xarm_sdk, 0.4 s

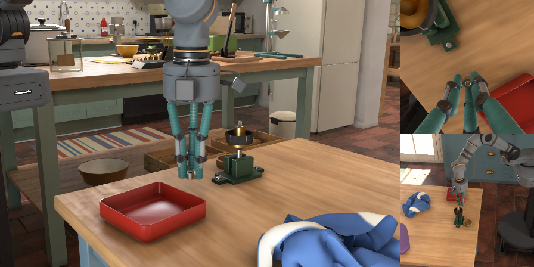R 563 215 41, -1 0 -100, 100 6 -1, 18. Base. Camera 1077 -346 314, -64 73 -26, 75 66 0
arm.set_servo_cartesian([563.2, 214.6, 41.4, -179.3, 0.0, 93.5])
arm.set_gripper_position(119)
base.move(0.0, 0.0, 0.0)

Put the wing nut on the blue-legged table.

arm.set_servo_cartesian([563.4, 215.0, 15.6, -179.8, 0.0, 95.0])
arm.set_gripper_position(195)
base.move(0.1, -0.1, 0.0)
